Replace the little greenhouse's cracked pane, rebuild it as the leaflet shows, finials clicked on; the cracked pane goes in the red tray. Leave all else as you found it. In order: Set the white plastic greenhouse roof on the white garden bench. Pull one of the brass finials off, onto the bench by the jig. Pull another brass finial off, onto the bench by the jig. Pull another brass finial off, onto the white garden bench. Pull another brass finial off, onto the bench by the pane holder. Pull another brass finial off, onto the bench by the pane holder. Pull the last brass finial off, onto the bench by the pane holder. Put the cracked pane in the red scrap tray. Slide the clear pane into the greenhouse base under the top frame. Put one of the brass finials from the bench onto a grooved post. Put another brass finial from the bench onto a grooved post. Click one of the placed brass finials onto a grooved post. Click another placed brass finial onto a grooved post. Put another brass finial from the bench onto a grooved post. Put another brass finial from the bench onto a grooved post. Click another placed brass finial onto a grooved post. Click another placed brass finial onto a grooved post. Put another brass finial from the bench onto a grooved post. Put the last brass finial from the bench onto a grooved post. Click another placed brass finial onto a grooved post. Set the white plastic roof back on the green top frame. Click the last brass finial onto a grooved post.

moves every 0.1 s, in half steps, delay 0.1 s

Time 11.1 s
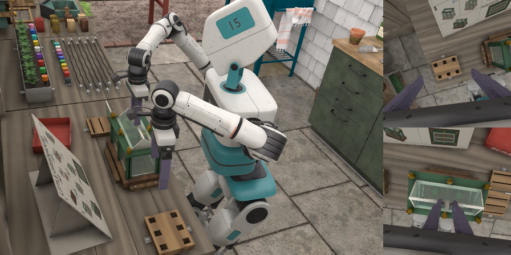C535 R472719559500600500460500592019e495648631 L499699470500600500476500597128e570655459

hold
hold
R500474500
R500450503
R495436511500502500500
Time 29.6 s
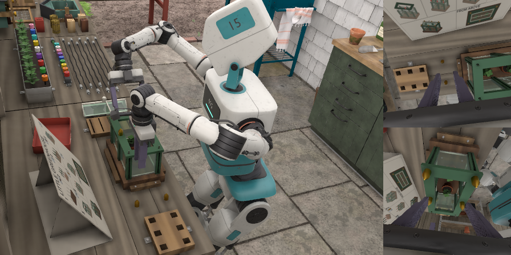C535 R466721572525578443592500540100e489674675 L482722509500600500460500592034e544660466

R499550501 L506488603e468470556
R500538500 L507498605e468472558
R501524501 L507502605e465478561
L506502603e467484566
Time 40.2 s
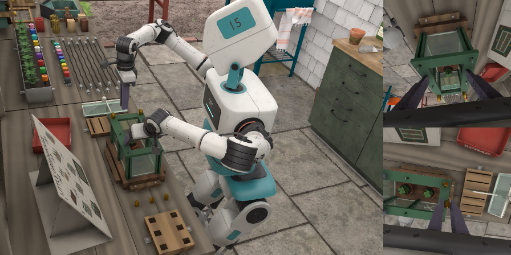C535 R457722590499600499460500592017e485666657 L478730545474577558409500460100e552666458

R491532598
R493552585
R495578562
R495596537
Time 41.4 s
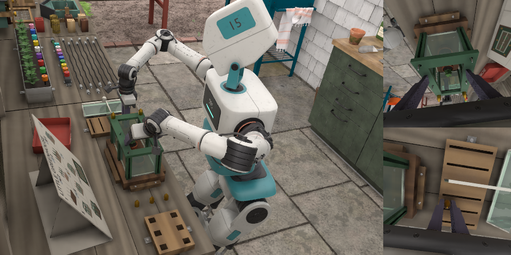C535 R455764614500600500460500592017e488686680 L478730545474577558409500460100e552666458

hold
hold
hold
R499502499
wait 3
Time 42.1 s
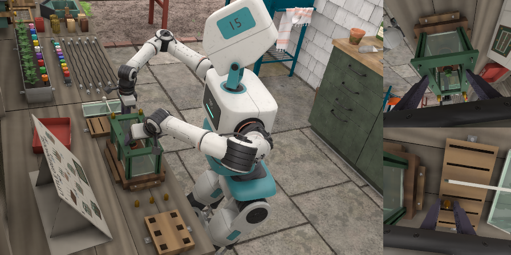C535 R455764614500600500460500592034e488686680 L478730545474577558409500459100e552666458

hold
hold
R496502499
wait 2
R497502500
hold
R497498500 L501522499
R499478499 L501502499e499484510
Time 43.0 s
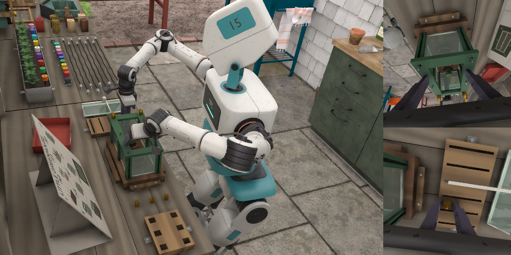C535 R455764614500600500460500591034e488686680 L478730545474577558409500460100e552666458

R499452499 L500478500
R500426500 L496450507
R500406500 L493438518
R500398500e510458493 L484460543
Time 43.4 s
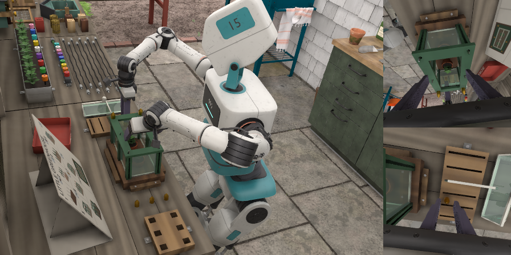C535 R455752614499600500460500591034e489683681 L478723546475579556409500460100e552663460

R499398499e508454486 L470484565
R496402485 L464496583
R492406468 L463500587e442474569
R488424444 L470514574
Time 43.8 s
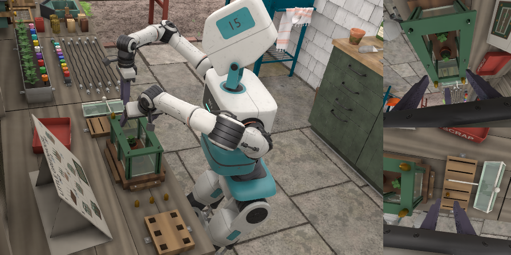C535 R454729611500600500460500591034e491674678 L471719561475579556408500460100e543657469

R482446421 L477526553
R477472406 L485542527
R476490401e475482406 L494554509
R478504411e480490414 L501550501
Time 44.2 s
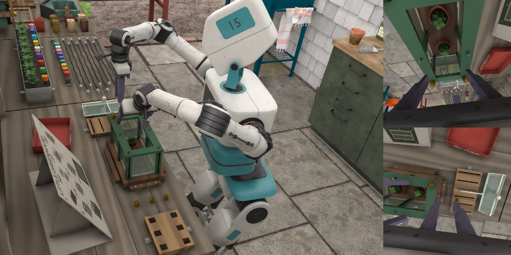C535 R450719594500600501460500591034e486667661 L467726571475579556408500460100e534655479

R482514427 L500538500
R488536455 L501526499
R493554482
R494552497
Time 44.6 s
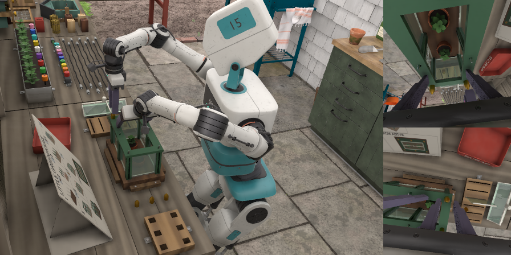C535 R448724580500600501460499591034e482667645 L467730571474577558409500459100e532658479

R497538500499500499466 L501526499
R497522500
R497512500
hold
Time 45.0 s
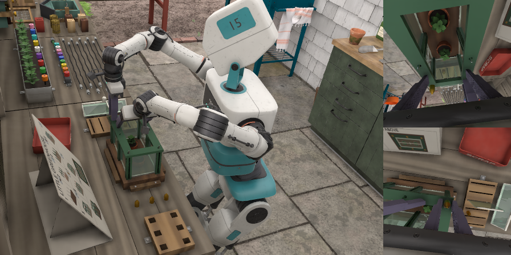C535 R447731580500600500460500592017e480670646 L467730571474577558409500459100e532658478

R497504500
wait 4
R497488500
R497472500
R493450504499500501500
R487450513
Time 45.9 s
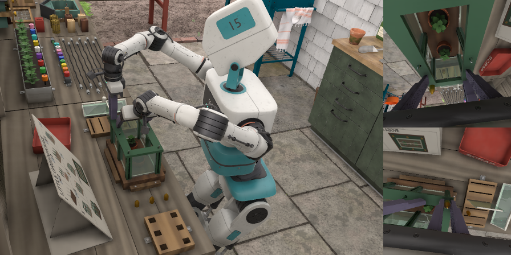C535 R447728580500600500460500591017e481670646 L467730571474577558409500459100e532658478

R471472530e507486504
R457492547
R446512562
R439530569
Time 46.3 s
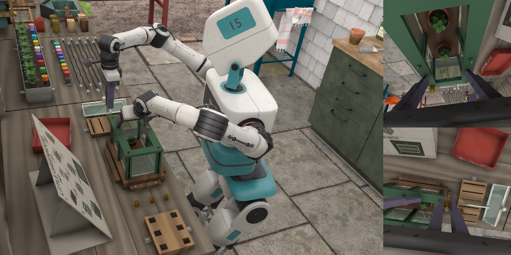C535 R442721586500600500460500591017e482667648 L467730571474577558409500459100e532658478

R443552564
R451570553
R467586534
R480596517
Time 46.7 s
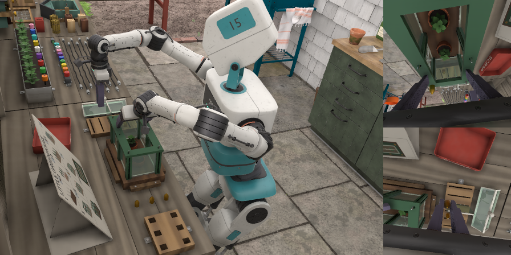C535 R430731599500600500460500592017e480674654 L467730571474577558409500459100e532658478

R490602507e492536514
R497598503
R500584500
R499568499
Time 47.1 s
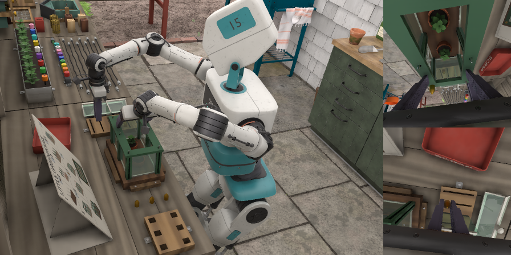C535 R427752602500600500460500591017e478683657 L467730571474577558409500459100e532658478

R499548499
R497530500500500500517
R497518500
hold
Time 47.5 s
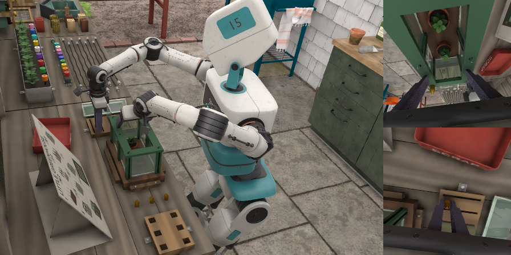C535 R427763602500600500460500591017e477688657 L467730571474577558409500459100e532658478

R499506501
R499504501
hold
hold
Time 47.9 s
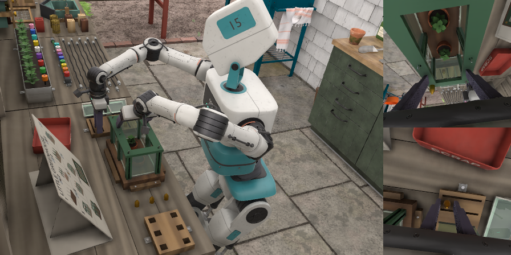C535 R427765602500600500460500591034e477688658 L467730571474577558409500459100e532658478

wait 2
R497478500
R497452500
R499426499
R499408499
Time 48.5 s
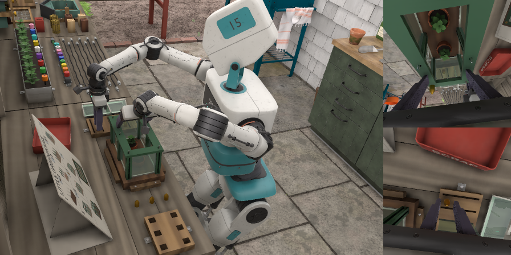C535 R427759602500600500460500592034e477686658 L467730571474577558409500459100e532658478

R499398499e510454487
R501398499e513450484
R514400497
R530408493
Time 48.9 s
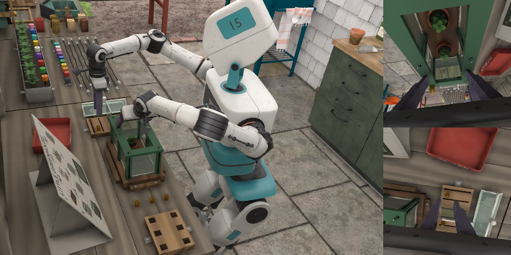C535 R428737602500600500460500592034e480676656 L467730571474577558409500459100e532658478

R555426487
R578448481
R590472479
R599492476e522478527
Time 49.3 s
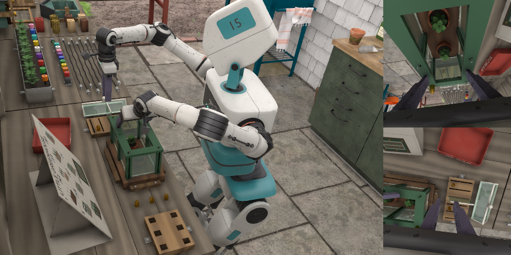C535 R440720599499600500460500591034e484668658 L467730571474577558409500459100e532658478

R600500475
R597504475
R589508478
R573516482
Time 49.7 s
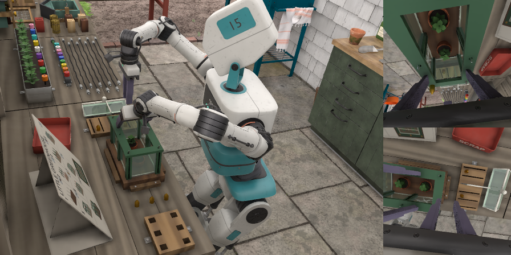C535 R462718594499600500460499591034e488664663 L467730571474577558409500459100e532658478

R545536488
R520554494e496510504
R506552497
R499540499499500499466
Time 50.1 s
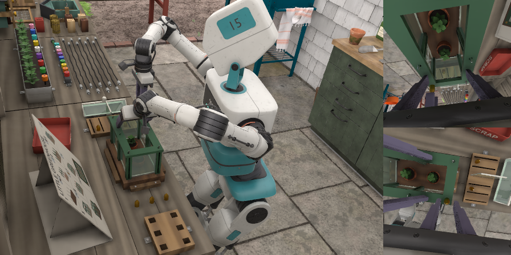C535 R473725591499600500460499592034e488665664 L467730571474577558409500459100e532658478

R497526500
R497512500
R497504500
hold
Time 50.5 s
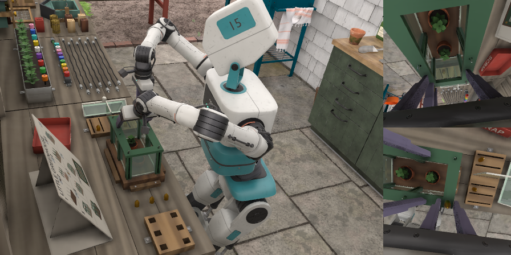C535 R474731591500600500460500592034e487667665 L467730571474577558409500459100e532658478

hold
hold
hold
R499486499
R497470500
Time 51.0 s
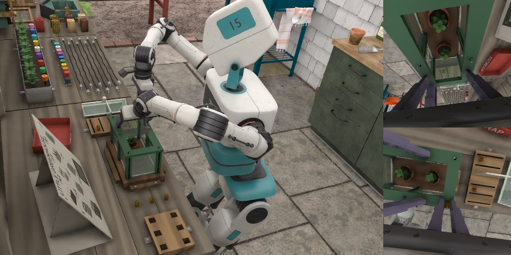C535 R474731591500600500460500592017e487667665 L467730571474577558409500459100e532658478

R496452504
R493454516
R485470538
R478492560e518508542 L501522499
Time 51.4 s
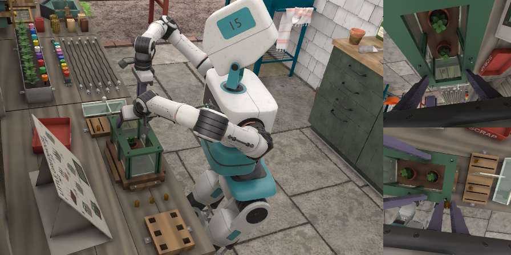C535 R473721594500600499460500591017e489665666 L467730571474577558409500459100e532658478

R471514575e521520556 L501502499
R470532582e521534562 L501480499494500497460
R474552575e518542556 L506468500493500499460
R481570562e515542545 L514470497489500497460
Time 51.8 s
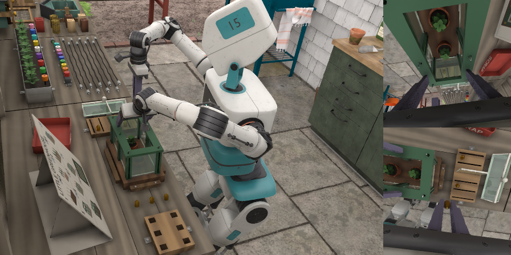C535 R466726610500600499460501592017e493670678 L467727571475579556409500460100e533657479

R486584540 L514484494486500495500
R492594520 L514494494483500492466
R497598506 L520502491479500490500
R500596500 L525504491474500489500
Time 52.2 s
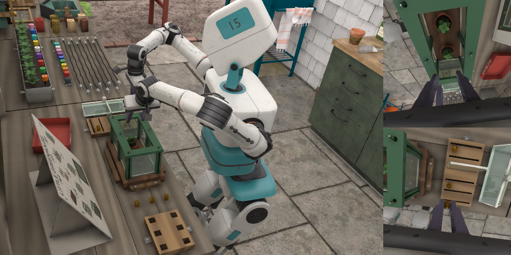C535 R464745618500600500460500592017e495679686 L470724570479586546409500459047e534651484

R500582500e493524502 L530504490470500488500
R500564500e496518501 L532504490469500486500
R500544500e496512499 L534504488469500486500
R500530500500500500517 L534502488469500486500
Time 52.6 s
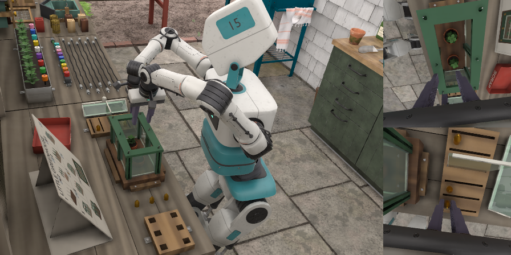C535 R464762618500600500460500592017e493685687 L477725568488596526409500460047e534645494

R500516500 L530502490473500488500
R500508500 L523502491477500489500e501488548
R500504500 L515504493480500492500e499492541
L510508496486500495500e496498530
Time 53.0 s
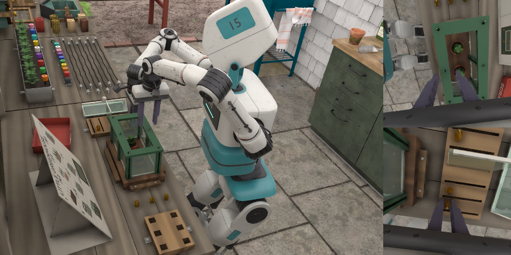C535 R464765618500600500460500591027e493687686 L483725566497600506409500459047e534641506

L508518497491500497500
L508528497496500499500
L506536500
L501536501499500499460
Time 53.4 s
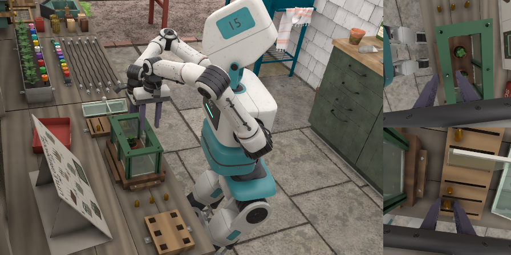C535 R464765618500600500460500592034e493687686 L485729565500600500409500459047e533641510

L500524500500500500460
L499510499500500500460
L499502499
hold
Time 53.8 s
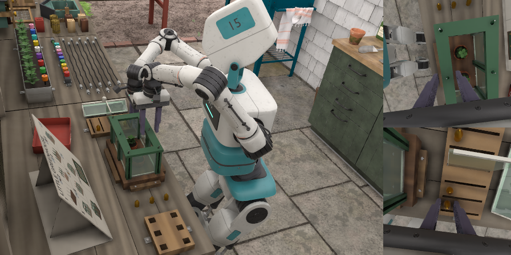C535 R464765618500600500460500592034e493687686 L485734565500600500409500459036e531643511

L501500501500500500470
hold
L500500500
hold
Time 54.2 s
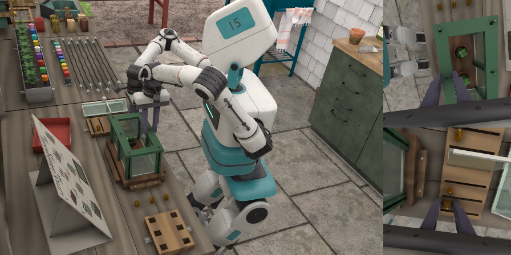C535 R464765618500600500460500592034e493687686 L485734565500600500409500459030e531643511

hold
hold
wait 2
R503500500
hold
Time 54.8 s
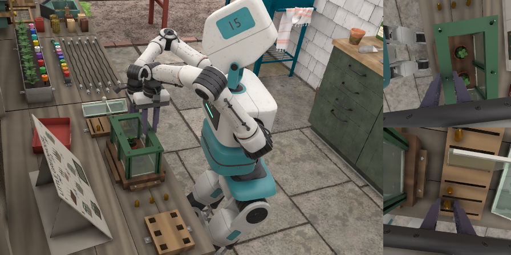C535 R464765618500600500460500592034e493687686 L485734565500600500409500459030e531643511

hold
hold
R500476500 L500478500
R500452500500502500500 L501454499
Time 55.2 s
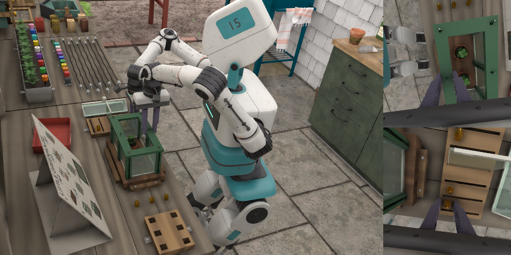C535 R464764618500600500460500592034e493687687 L485733565500600499409500459030e531643511

R500438500500512500500 L503440491
R500434500500522500500 L508442480e527484484
R500438500500530500500 L519462454e535482464
R501442499500534500500 L529486430e539488440
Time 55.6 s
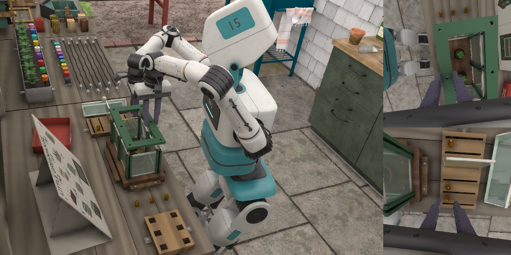C535 R464751618500600500471500596034e494683687 L486721562500600500409500459030e535640508

R501446496501534499500 L536498415e544494426
R500448494501534499500 L541502406e544508412
R503452491500534500500 L541504403e541520403
R504456487500536500500 L540502402e541532400
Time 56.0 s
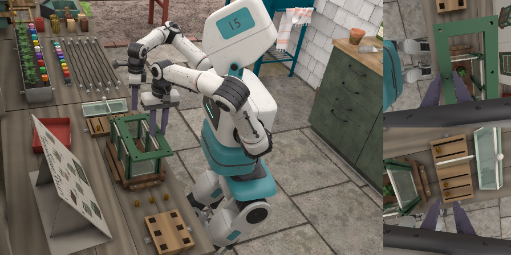C535 R464738617500600500497500600034e495678686 L495721543500600500409500459030e545639492

R505462483500536500500 L540502402e545540405
R507466479500534500496 L540502405e550546412
R510468476500534500500 L538502409e548556416
R511472472500536500500 L536500415e546558427
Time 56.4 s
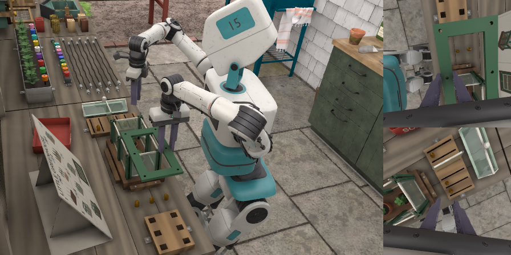C535 R466730613500600500524500597034e495673682 L504722521500600501409500459030e556648470

R512476467500536500500 L527500432
R514480463500534500500 L519502454
R514486460500534500500e495470468 L510500479
R515490456500534500500e497470466
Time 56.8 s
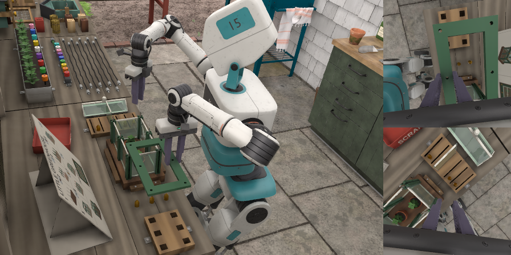C535 R469725605500600500549500587030e494667677 L510722509500600500409500459030e565658458

R518494453499536499500e494474463
R518496450499536499500
R519498446500534500500
R519500446500534500500
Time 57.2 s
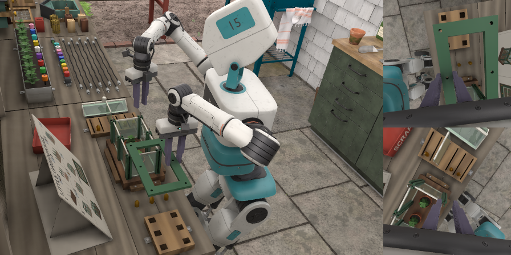C535 R473724595500600500571500570030e493661668 L510722508500600500409500459030e565658458

R519500446499534501500
R519500449499534501500
R516500457499530499500e504480462
R512504467499524499500
